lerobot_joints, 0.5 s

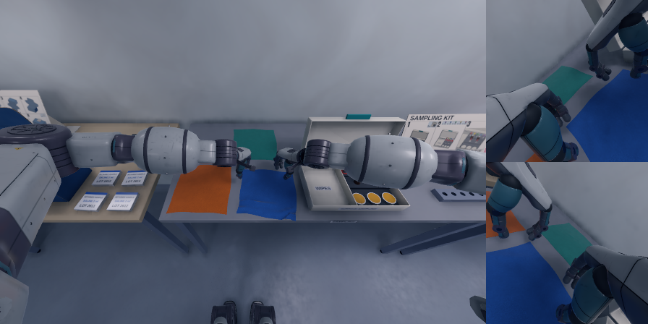R joints 84 60 -100 120 37 -49 60, 593 -186 57, -1 0 -100, 94 35 -1, 44, tips 21 26 153, 30 90 155, 6 90 155. L joints 85 38 -101 116 33 -64 75, 597 2 60, -1 0 -100, -94 34 1, 44, tips 22 -25 153, 30 -90 155, 5 -90 154. Torso joints 548. Base. Head 0 50. Camera 134 0 673, 64 0 -77, 0 -100 0
{"right_j1.pos": 84.1, "right_j2.pos": 59.8, "right_j3.pos": -100.1, "right_j4.pos": 119.5, "right_j5.pos": 37.0, "right_j6.pos": -49.3, "right_j7.pos": 59.5, "right_grip.pos": 37, "right_thumb_x.pos": 21.3, "right_thumb_y.pos": 25.8, "right_thumb_z.pos": 153.3, "right_index_x.pos": 30.1, "right_index_y.pos": 90.5, "right_index_z.pos": 154.9, "right_middle_x.pos": 5.7, "right_middle_y.pos": 90.1, "right_middle_z.pos": 154.7, "left_j1.pos": 85.1, "left_j2.pos": 38.1, "left_j3.pos": -100.7, "left_j4.pos": 116.3, "left_j5.pos": 32.6, "left_j6.pos": -63.5, "left_j7.pos": 74.5, "left_grip.pos": 37, "left_thumb_x.pos": 21.5, "left_thumb_y.pos": -25.4, "left_thumb_z.pos": 153.1, "left_index_x.pos": 29.7, "left_index_y.pos": -90.0, "left_index_z.pos": 154.7, "left_middle_x.pos": 5.5, "left_middle_y.pos": -89.9, "left_middle_z.pos": 154.2, "t1.pos": 547.9, "forward.pos": 0.0, "left.pos": 0.0, "turn_left.pos": 0.0, "pan.pos": 0.0, "tilt.pos": 50.0}

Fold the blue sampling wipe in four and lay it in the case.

{"right_j1.pos": 84.1, "right_j2.pos": 59.3, "right_j3.pos": -99.8, "right_j4.pos": 118.6, "right_j5.pos": 37.2, "right_j6.pos": -49.0, "right_j7.pos": 59.2, "right_grip.pos": 37, "right_thumb_x.pos": 21.0, "right_thumb_y.pos": 26.0, "right_thumb_z.pos": 153.8, "right_index_x.pos": 30.6, "right_index_y.pos": 90.1, "right_index_z.pos": 154.9, "right_middle_x.pos": 5.7, "right_middle_y.pos": 90.2, "right_middle_z.pos": 154.6, "left_j1.pos": 85.1, "left_j2.pos": 38.0, "left_j3.pos": -100.5, "left_j4.pos": 115.5, "left_j5.pos": 32.7, "left_j6.pos": -62.9, "left_j7.pos": 74.1, "left_grip.pos": 37, "left_thumb_x.pos": 21.5, "left_thumb_y.pos": -25.5, "left_thumb_z.pos": 153.1, "left_index_x.pos": 29.7, "left_index_y.pos": -90.0, "left_index_z.pos": 154.7, "left_middle_x.pos": 5.5, "left_middle_y.pos": -90.0, "left_middle_z.pos": 154.2, "t1.pos": 548.0, "forward.pos": 0.1, "left.pos": 0.1, "turn_left.pos": 0.0, "pan.pos": -0.1, "tilt.pos": 50.0}
